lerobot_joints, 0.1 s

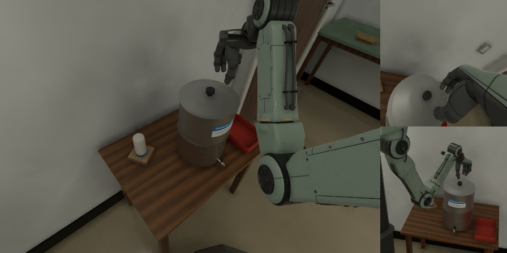R joints 5 17 118 3 -99 -3, 624 -22 1068, 0 0 -100, 100 -2 0, 49, tips 20 22 149, 31 90 150, 8 90 150, -14 49 80. Torso joints 744. Base. Camera 101 247 1434, 64 -21 -74, -23 -97 7
{"j1.pos": 5.3, "j2.pos": 17.1, "j3.pos": 118.4, "j4.pos": 2.6, "j5.pos": -98.7, "j6.pos": -3.0, "grip.pos": 42, "thumb_x.pos": 19.5, "thumb_y.pos": 22.5, "thumb_z.pos": 148.9, "index_x.pos": 30.6, "index_y.pos": 90.3, "index_z.pos": 149.5, "middle_x.pos": 7.8, "middle_y.pos": 90.5, "middle_z.pos": 149.7, "ring_x.pos": -13.7, "ring_y.pos": 48.6, "ring_z.pos": 79.7, "t1.pos": 744.2, "forward.pos": 0.0, "left.pos": 0.0, "turn_left.pos": 0.0}

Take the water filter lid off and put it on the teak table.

{"j1.pos": 4.0, "j2.pos": 16.4, "j3.pos": 115.8, "j4.pos": 1.8, "j5.pos": -95.4, "j6.pos": -2.3, "grip.pos": 40, "thumb_x.pos": 19.6, "thumb_y.pos": 22.7, "thumb_z.pos": 148.7, "index_x.pos": 30.6, "index_y.pos": 89.3, "index_z.pos": 149.6, "middle_x.pos": 7.8, "middle_y.pos": 89.6, "middle_z.pos": 149.7, "ring_x.pos": -12.7, "ring_y.pos": 48.6, "ring_z.pos": 79.6, "t1.pos": 744.2, "forward.pos": 0.0, "left.pos": 0.0, "turn_left.pos": 0.0}
